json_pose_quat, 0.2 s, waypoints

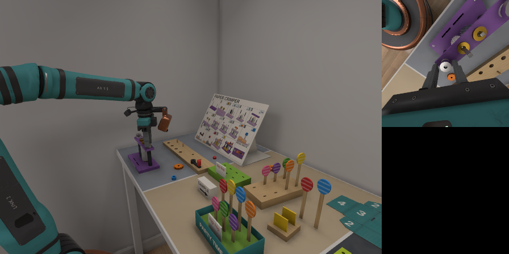R 491 18 927, 0 0 -100, 78 62 0, 34. Base. Camera -48 -721 1281, 71 63 -31, 66 -75 -4
{"arm": {"position": [0.491, 0.018, 0.927], "rotation": [0.001, 0.436, 0.900, 0.000], "gripper": 0.034}, "base": [0.000, 0.000, 0.000]}

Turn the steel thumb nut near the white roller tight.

{"arm": {"rotation": [0.000, 0.138, 0.990, 0.000]}}
